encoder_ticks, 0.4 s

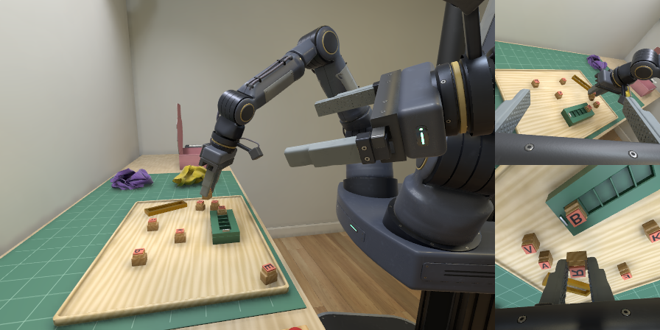R joints -42 53 -13 81 -30 46 65, 551 45 92, 35 -8 -93, 23 97 0, 23. L joints 69 -9 5 126 69 80 72, 346 338 268, 82 -53 -23, -40 -81 44, 110. Torso joints 424. Camera 405 641 285, 7 -98 -21, -100 -7 0
1567,2653,1897,2967,1708,2577,2785,23,2831,1950,2107,3486,2838,2960,2869,110,424

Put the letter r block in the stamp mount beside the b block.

1471,2738,1810,2860,1806,2748,3112,14,2830,1950,2107,3486,2838,2960,2869,110,424
